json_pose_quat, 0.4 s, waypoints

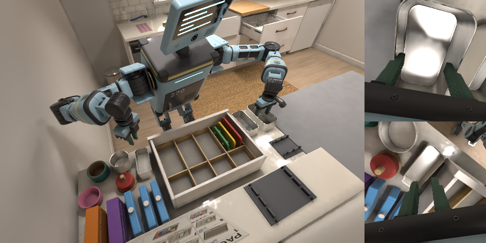R 296 -390 196, 0 0 -100, -62 79 0, 22. L 428 328 55, 0 0 -100, -15 -99 1, 68. Base. Camera 825 -419 802, -60 32 -73, 52 85 -6
{"right": {"position": [0.296, -0.390, 0.196], "rotation": [0.000, 0.327, -0.945, 0.000], "gripper": 0.022}, "left": {"position": [0.428, 0.328, 0.055], "rotation": [0.003, 0.997, -0.075, -0.002], "gripper": 0.068}, "base": [0.000, 0.000, 0.000]}

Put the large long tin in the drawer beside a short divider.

{"right": {"position": [0.296, -0.390, 0.195], "rotation": [-0.002, 0.330, -0.944, 0.000]}, "left": {"position": [0.428, 0.328, 0.117], "rotation": [0.001, 0.997, -0.075, -0.002], "gripper": 0.071}, "base": [0.000, 0.000, 0.001]}
